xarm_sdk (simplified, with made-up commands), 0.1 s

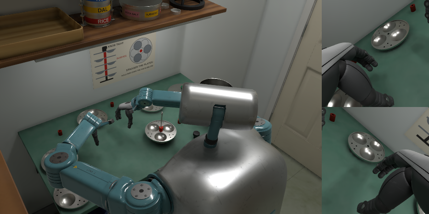R 677 -60 75, -2 16 -99, 99 14 0, 70, tips 15 5 124, 21 89 126, 4 89 125. L 660 122 75, 0 -15 -99, -100 -3 0, 70, tips 15 -4 124, 21 -89 125, 4 -89 125. Base. Camera -269 501 1042, 60 -51 -62, -61 -79 6
right.set_servo_cartesian([676.9, -59.9, 75.4, 179.9, -9.2, 97.8])
right.set_gripper_position(616)
right.move_thumb(15.2, 4.8, 124.2)
right.move_index(21.3, 89.4, 125.6)
right.move_middle(4.0, 89.4, 125.1)
left.set_servo_cartesian([660.5, 122.0, 75.4, 179.8, -8.8, -88.1])
left.set_gripper_position(621)
left.move_thumb(15.1, -4.4, 124.5)
left.move_index(20.7, -89.5, 125.3)
left.move_middle(4.0, -89.5, 125.1)
base.move(0.0, 0.0, 0.0)

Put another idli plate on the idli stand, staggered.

right.set_servo_cartesian([677.3, -59.8, 75.2, 180.0, -9.2, 97.8])
right.move_thumb(15.3, 4.4, 124.2)
right.move_index(21.3, 89.9, 125.5)
right.move_middle(4.1, 89.6, 125.1)
left.set_servo_cartesian([661.0, 122.1, 75.1, 179.7, -8.8, -88.1])
left.set_gripper_position(622)
left.move_thumb(15.2, -4.4, 124.5)
left.move_index(20.7, -89.7, 125.2)
left.move_middle(4.0, -89.7, 125.1)
base.move(52.9, 0.2, 0.0)
